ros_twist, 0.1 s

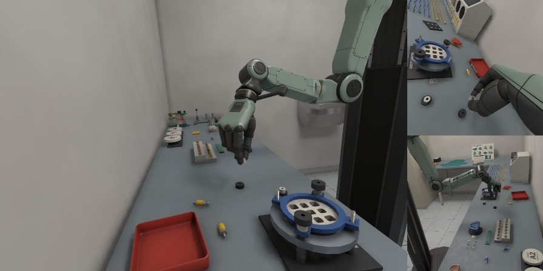R 600 -54 110, 0 1 -100, 93 37 0, 3, tips 20 40 148, 22 70 150, 8 54 76, -14 51 68. Camera 929 355 317, -44 -86 -25, -88 48 -8

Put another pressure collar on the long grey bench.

twist: {linear: {x: -0.015, y: -0.063, z: -0.185}, angular: {x: 0.00, y: 0.00, z: 0.00}}
gripper: {position: 0.000}
thumb: {thumb_x: 0.000, thumb_y: 0.000, thumb_z: 0.000}
index: {index_x: 0.000, index_y: 0.000, index_z: 0.000}
middle: {middle_x: 0.000, middle_y: 0.000, middle_z: 0.000}
ring: {ring_x: 0.000, ring_y: 0.000, ring_z: 0.000}
